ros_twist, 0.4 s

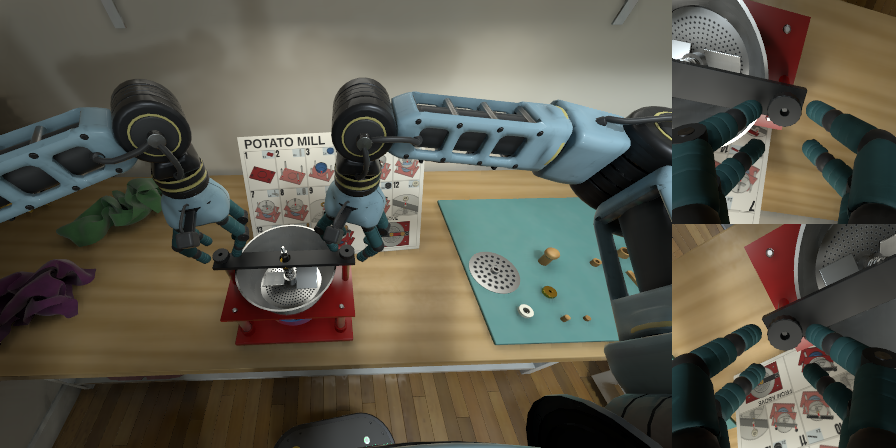R 394 -84 1049, 1 1 -100, 53 85 1, 33, tips 19 -25 131, 19 25 131, -19 24 131, -19 -24 131. L 423 137 1051, 0 0 -100, -9 100 0, 33, tips 19 25 131, 19 -25 131, -19 -24 131, -19 24 131. Base. Camera 131 -13 1411, 64 -11 -76, -16 -99 0

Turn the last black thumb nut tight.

right_twist: {linear: {x: -0.002, y: 0.001, z: 0.001}, angular: {x: 0.00, y: 0.00, z: -0.06}}
right_gripper: {position: 0.012}
right_thumb: {thumb_x: 0.000, thumb_y: 0.026, thumb_z: 0.001}
right_index: {index_x: 0.000, index_y: -0.026, index_z: 0.000}
right_middle: {middle_x: 0.000, middle_y: -0.025, middle_z: 0.000}
right_ring: {ring_x: 0.000, ring_y: 0.025, ring_z: 0.000}
left_twist: {linear: {x: 0.000, y: 0.000, z: -0.002}, angular: {x: 0.00, y: 0.00, z: -0.05}}
left_gripper: {position: 0.025}
left_thumb: {thumb_x: 0.000, thumb_y: -0.012, thumb_z: -0.003}
left_index: {index_x: 0.000, index_y: 0.018, index_z: -0.002}
left_middle: {middle_x: 0.000, middle_y: 0.016, middle_z: -0.002}
left_ring: {ring_x: 0.000, ring_y: -0.016, ring_z: -0.002}
cmd_vel: {linear: {x: 0.000, y: 0.000}, angular: {z: 0.000}}
